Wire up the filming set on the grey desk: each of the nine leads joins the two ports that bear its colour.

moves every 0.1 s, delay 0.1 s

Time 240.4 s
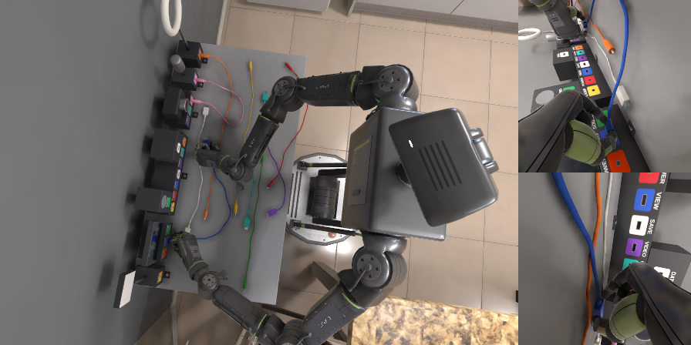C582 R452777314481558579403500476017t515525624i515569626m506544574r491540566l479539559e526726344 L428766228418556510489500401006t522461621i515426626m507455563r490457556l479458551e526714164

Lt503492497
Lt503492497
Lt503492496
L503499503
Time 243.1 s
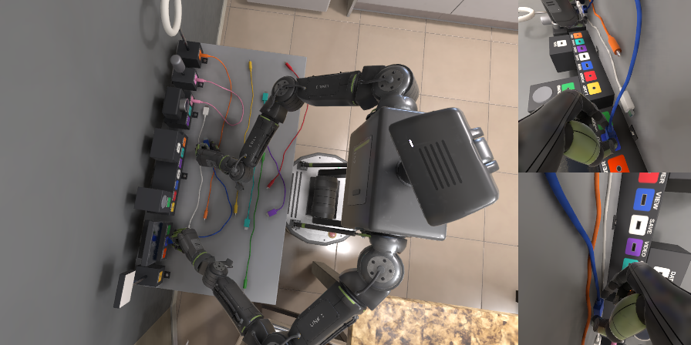C582 R452777314480558579403500476017t515525624i515569626m506544574r491540566l479539559e526726344 L429767231417556498503501400006t516469624i517440625m506456569r491460561l479461555e516696165

L502499510501503500500t501480493i502519493m500500497r500500497l500499498e506517500
L502499511501504499500i502518493m500500497l500499498e515532498
L502499501500503499500t501480494i503516494m500500497r499499498e522539497
L501499493498503500500t499481494i502514495m500500497l500499499e521533498
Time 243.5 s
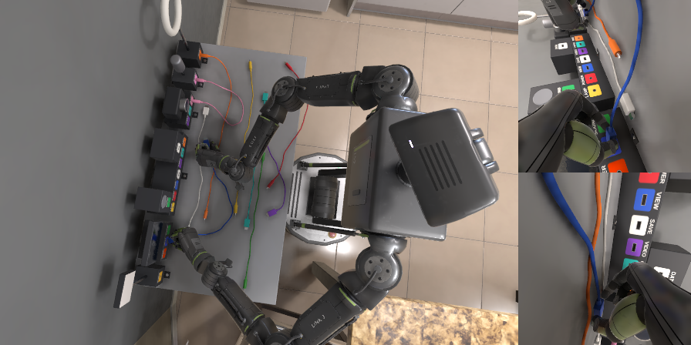C582 R452777314481558579403500476017t515525624i515569625m506544574r491540566l479539559e526726344 L429767232418557501500502400007t517471624i516441625m506456566r491460558l479460553e521707164

L500499494498504500500m500499498l500499499
L499498496499506499500t500483495r500499499
L497498495500508499500t500484496i502514495m500499499l500499499
L497497495500507500500t500485496r500498499
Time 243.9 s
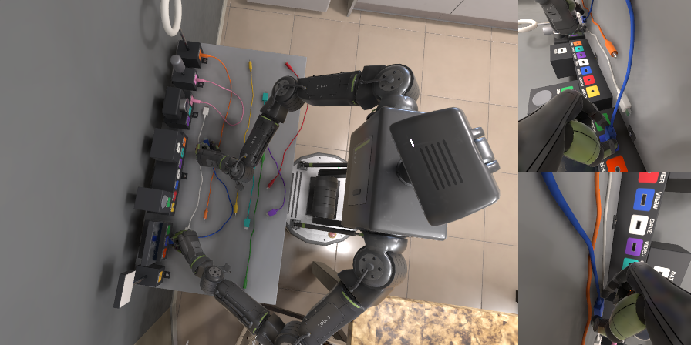C582 R452777314480558579403500476018t515525624i515570625m506544574r491540566l479539559e526726344 L429767230419558506492500400007t516469624i516440625m506455563r490459557l478459551e526715165

R500501501 Lt500486496
L497498499500501501500t499488496i502514495
Ri500501500 Li502513496
Ri500501500 Lt499488497
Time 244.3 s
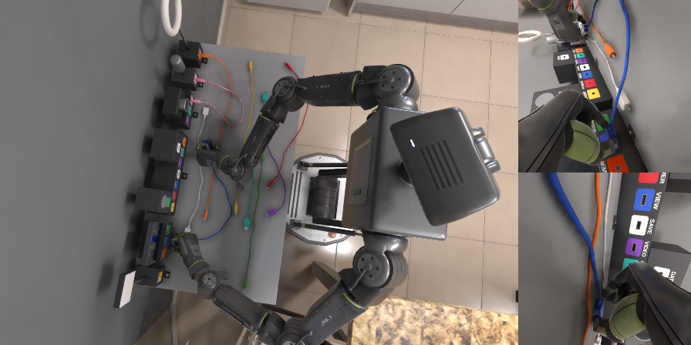C582 R452777314480558579403500476017t515525624i515570625m506544574r491540566l479539559e526726343 L429767229419558511487501401007t516469624i515439625m506455563r490458556l478458551e527716165

Lt500486496i503515495
Ri501501500 L498498499500502499500i503516494
L500497498499506497500i502515495
L501497499499507497500
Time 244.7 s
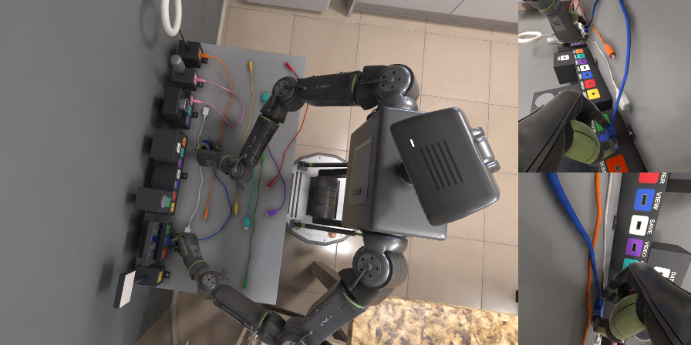C582 R452777314480558579403500476017t515525624i515569625m506544574r491540566l479539559e526726343 L429767229420559513484501401007t516469624i516439625m506455563r490458556l478458551e526716166

L501497500499506497500
Ri500501501 L500498500499504498500
L499499501
L498499502t500487496i503514495
